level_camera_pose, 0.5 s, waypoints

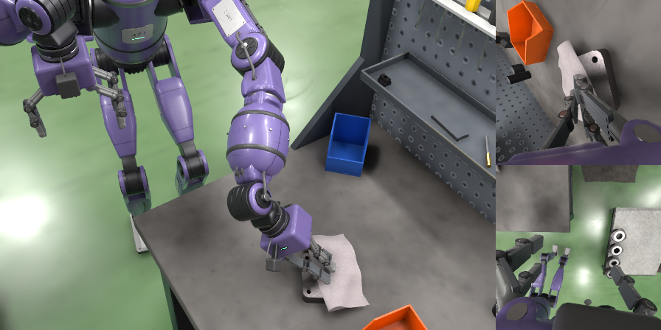R -311 693 750, 0 100 0, -94 0 -34, 128. L 168 997 637, 66 74 -11, -73 67 12, 2. Camera 1041, 0 73 68, 100 0 0
R422673438500600500406500466128 L542749409566574489427567512002

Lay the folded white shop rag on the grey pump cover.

R422673437500600500406500466128 L541750409565575487427567514006
